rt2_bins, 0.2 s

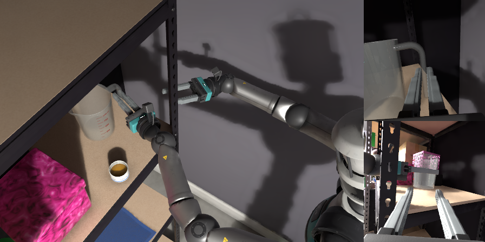R 636 -101 56, 48 85 21, 87 -50 1, 44. L 744 16 105, 95 -30 -1, -30 -95 -3, 9. Camera 141 567 1044, 33 -49 -80, -83 -56 0

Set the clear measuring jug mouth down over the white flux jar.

0 128 128 128 128 128 128 115 128 129 129 128 128 128 255
